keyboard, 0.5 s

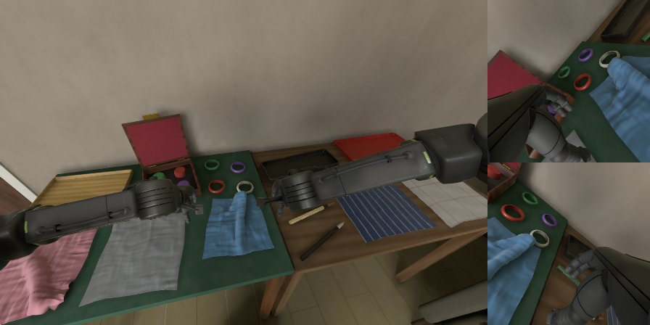R 103 463 342, 0 100 1, 0 -1 100, 56, tips 13 5 105, 20 74 106, 5 74 105, -8 34 56, -18 33 50. L -159 473 328, 0 100 1, 0 1 -100, 56, tips 13 -5 105, 20 -74 106, 5 -73 105, -8 -34 56, -18 -33 50. Base. Head 0 41. Camera 608, 0 66 75, 100 0 0

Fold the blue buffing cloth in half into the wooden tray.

R> d7 f20 w2 L> d26 f13 w10
